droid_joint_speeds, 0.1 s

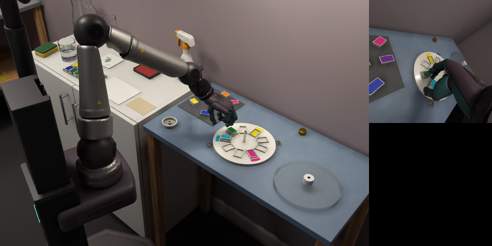R joints -59 25 -60 113 -6 25 47, 522 7 62, 0 0 -100, 82 -57 0, 30, tips 15 25 124, 24 69 125, 6 70 125, -10 40 65, -21 39 59. Torso joints 529. Base. Camera -180 -966 1006, 39 68 -62, 87 -50 0

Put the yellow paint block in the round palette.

[-0.14, 0.00, 0.30, -0.13, -0.01, -0.03, -0.15, 0.67, 0.000, -0.015, 0.007, 0.000, 0.000, 0.000, 0.000, 0.002, 0.012, 0.000, 0.000, 0.000, 0.000, 0.000, 0.000, 0.000, 0.000, 0.000, 0.00]
